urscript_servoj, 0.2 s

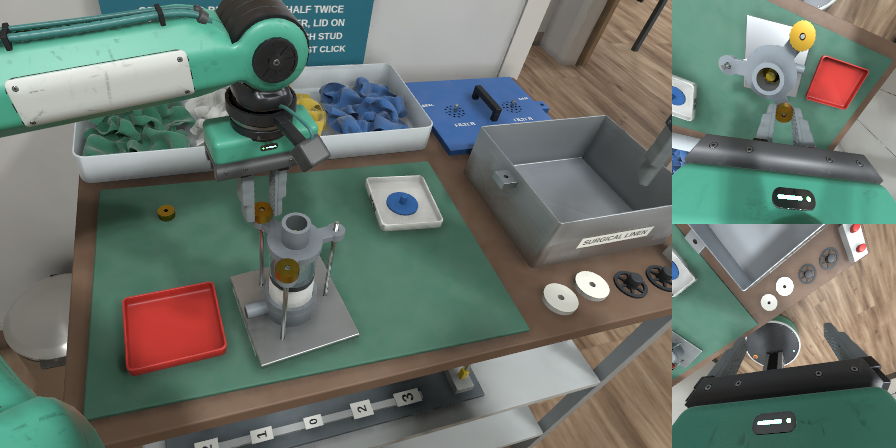R joints 107 44 -87 100 -75 102 -122, 570 -221 260, 0 0 -100, 0 -100 0, 110. L joints 104 61 -92 120 101 -95 91, 485 285 177, -1 -1 -100, -54 84 -1, 23. Torso joints 590. Base. Camera 77 190 591, 70 1 -72, 13 -98 12
servoj([1.8656, 0.7733, -1.5225, 1.7480, -1.3157, 1.7805, -2.1342]) # right
rq_move(0) # right
servoj([1.8144, 1.0708, -1.6124, 2.0884, 1.7660, -1.6520, 1.5915]) # left
rq_move(201) # left
set_torso([0.590])
set_base([0.000, 0.000, 0.0000])

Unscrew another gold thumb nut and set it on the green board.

servoj([1.8465, 1.0736, -1.6474, 2.0907, 1.7709, -1.6351, 2.0845]) # left
rq_move(225) # left
